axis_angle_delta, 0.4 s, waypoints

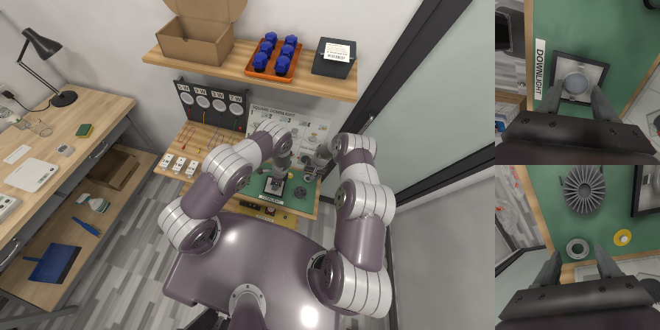R 530 -158 912, 1 0 -100, -1 100 0, 62. L 436 6 901, 3 0 -100, 100 7 3, 53. Base. Camera 9 20 1764, 49 16 -86, 31 -95 0

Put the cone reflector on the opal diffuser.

right position: 0.1 0.0 -2.6; rotation: 0.92 0.40 -0.04 0.1
left position: 4.8 6.4 1.5; rotation: 0.02 0.03 -1.00 20.4; gripper: 2.9
base: 0.0 0.0 0.0
